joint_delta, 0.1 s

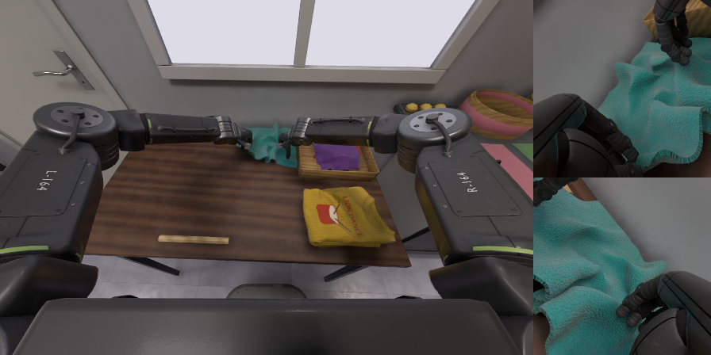R joints 88 21 -118 72 64 -34 55, 648 -73 805, 0 0 -100, 95 31 0, 52, tips 13 7 105, 18 72 105, 3 72 106, -11 72 102, -23 74 92. L joints 91 25 -119 79 58 -30 57, 643 78 829, 8 -3 -100, -92 39 -8, 2, tips 14 -31 104, 18 -45 106, 4 -47 105, -11 -40 103, -23 -41 92. Torso joints 679. Base. Head 0 54. Camera 128 0 1339, 59 0 -81, 0 -100 0

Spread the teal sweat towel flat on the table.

R496498500495498502500501t500500500i500500500m500500500r500500500l500500500 L500500500500500500500498t501480492i498511495m500507497r500500499l500499500 B500500500 E501500
